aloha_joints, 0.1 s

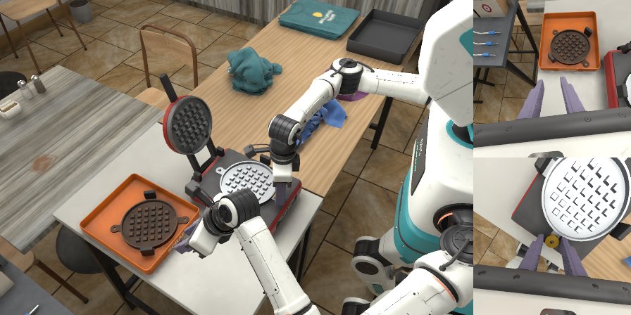R joints 91 1 -86 77 -90 95 -122, 452 58 898, 0 -1 -100, 30 -95 1, 38. L joints 73 56 -54 99 -117 84 35, 608 324 983, 57 -1 -82, -3 -100 0, 37. Torso joints 301. Base. Camera 298 689 1770, 27 -61 -74, -93 -37 -4
[1.277, 0.974, -0.950, 1.734, -2.041, 1.470, 0.603, 0.29, 1.591, 0.012, -1.498, 1.337, -1.570, 1.655, -2.125, 0.30, 0.301, 0.000, 0.000, 0.000]

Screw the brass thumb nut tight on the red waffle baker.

[1.277, 0.975, -0.950, 1.734, -2.041, 1.469, 0.602, 0.29, 1.594, 0.013, -1.498, 1.341, -1.570, 1.654, -2.541, 0.00, 0.301, 0.000, 0.000, 0.000]
